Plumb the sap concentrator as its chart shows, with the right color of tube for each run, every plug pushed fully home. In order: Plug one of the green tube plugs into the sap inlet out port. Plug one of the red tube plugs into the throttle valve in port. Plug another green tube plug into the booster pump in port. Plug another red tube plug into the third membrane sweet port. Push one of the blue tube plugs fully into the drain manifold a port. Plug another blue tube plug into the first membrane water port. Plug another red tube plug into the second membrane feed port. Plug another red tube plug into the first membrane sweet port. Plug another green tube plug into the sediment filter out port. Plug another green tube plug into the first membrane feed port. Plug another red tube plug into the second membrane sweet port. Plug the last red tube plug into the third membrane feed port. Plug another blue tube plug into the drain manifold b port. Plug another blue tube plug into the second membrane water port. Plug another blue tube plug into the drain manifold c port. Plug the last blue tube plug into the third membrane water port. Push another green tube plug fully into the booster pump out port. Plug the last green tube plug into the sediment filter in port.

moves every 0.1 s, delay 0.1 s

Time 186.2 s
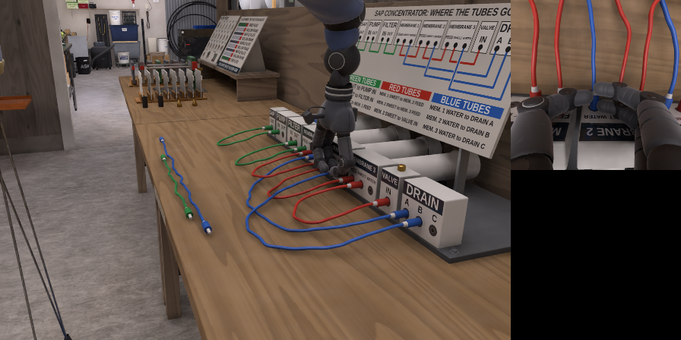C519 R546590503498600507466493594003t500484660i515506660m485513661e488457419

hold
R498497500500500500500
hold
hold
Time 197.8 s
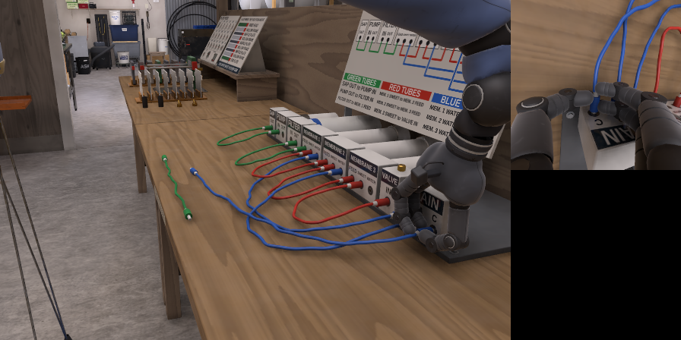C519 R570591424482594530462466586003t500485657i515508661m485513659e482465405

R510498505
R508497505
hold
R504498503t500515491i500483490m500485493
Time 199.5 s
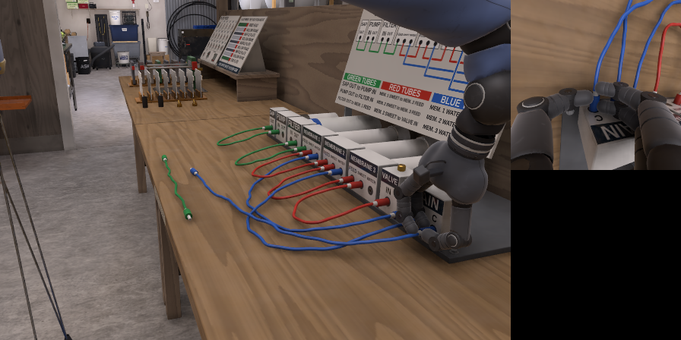C519 R571590425483594530462466586003t500485658i515508662m485513660e481465404

hold
hold
R497499501t500516490i500484490
R497500501500499501500t500508495i500494494m500494496
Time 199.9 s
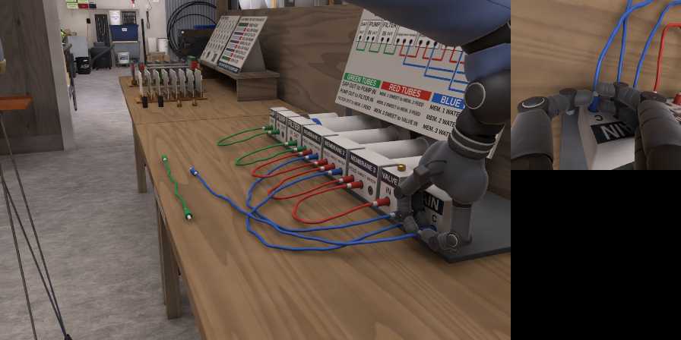C519 R571590425482594530462466586003t500485659i515508662m485513660e482465404

Rt500498499i500507498m500504499
R497500501500499500500t500492500i500511498m500509500
Rt500492500i500512498m500509500
R496497499t500493501
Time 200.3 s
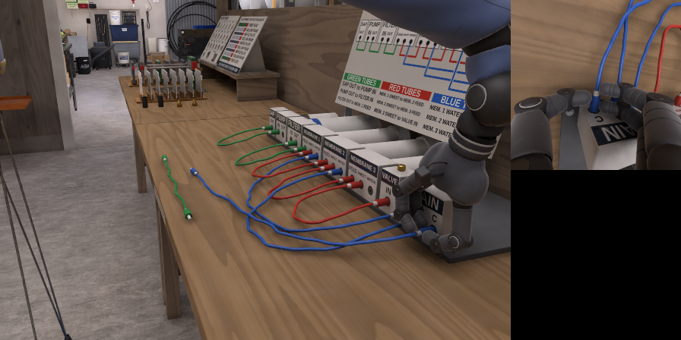C519 R571591425481594530461465585018t500479658i515518660m485520660e482465406

R495488496499500500500t500498500i500504500m500502500
R492480494498499499500
R485476495493495495500t500501500
R478476497488490492500
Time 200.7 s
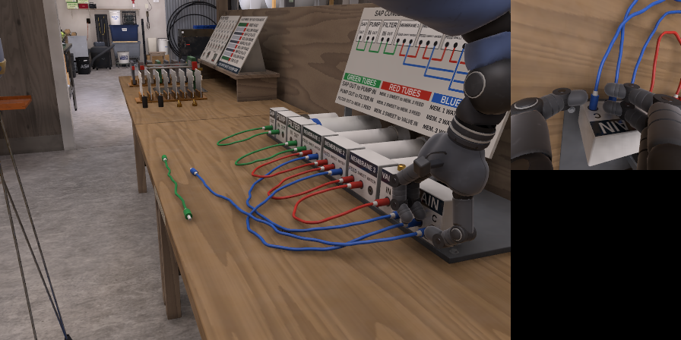C519 R568585422484596524457471586023t500477658i515522660m485522660e478459396

R474476502487487490500
R473478508487485489500
R469482514489484490500
R464488526494482493500
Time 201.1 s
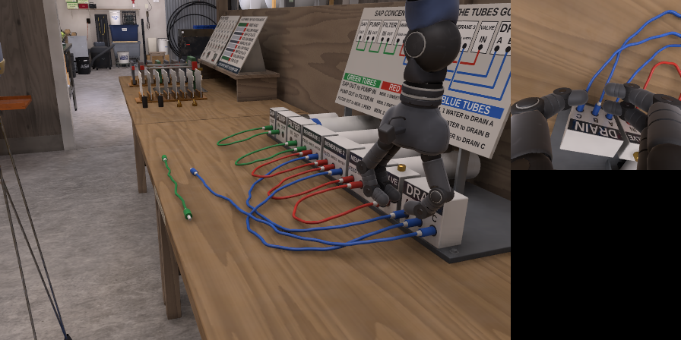C519 R557576425497600503436496577022t500477658i515522660m485522660e466453379

R460494536497481497500
R459497541499482500500
R458498543500482501500
R458498544501482501500
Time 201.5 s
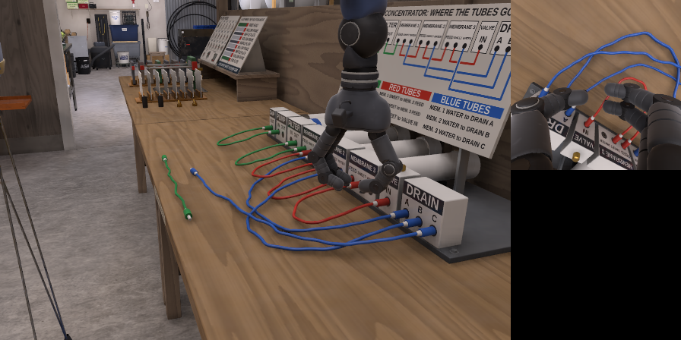C519 R540574442501600499417501556022t500477658i515522660m485522660e462453375

R459499544501483501500
R459500543501483501500
R459500543501482501500
R459500543500482502500e511496513
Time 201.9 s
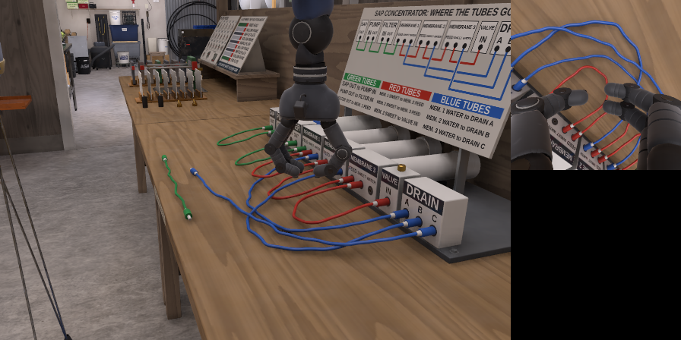C519 R522575461501600500405501531022t500477658i515522660m485522660e464454377

R459501543500482502500e515495518
R460501544501482501500e514498518
R458503542501483501500e514501519
R458503542500483501500e518501522
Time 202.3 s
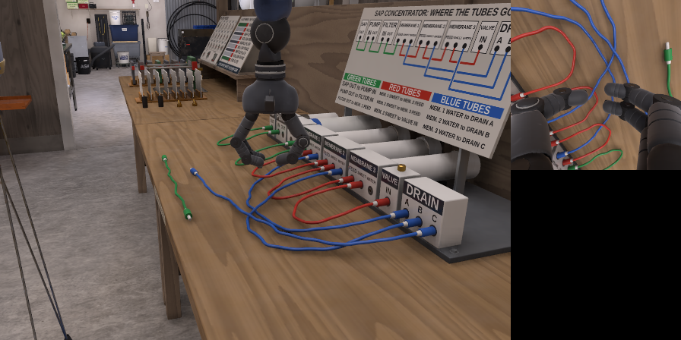C519 R504576480501600500400501504022t500477658i515522660m485522660e470452385

R459503543500482501500e520502527
R460504543500482501500e521502529
R460504543501483501500e520503533
R460505542501483501500e520502535
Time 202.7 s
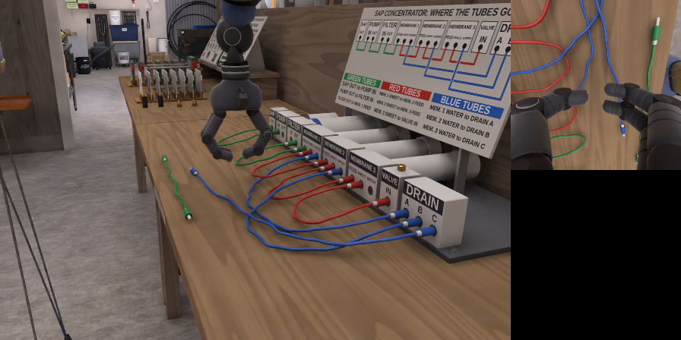C519 R487578499500600499403500477022t500477658i515522660m485522660e480453400

R459505542500482500500
R459505542500482500500
R460505542501483501500
R462505539501484501500e515506546
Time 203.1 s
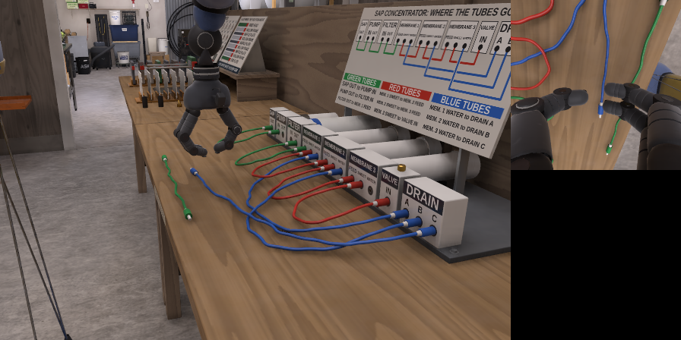C519 R469581518500600500412500452022t500477658i515522660m485522660e489455421

R467504533500486500500e514503542
R476502525500490500500
R485501515500494501500
hold
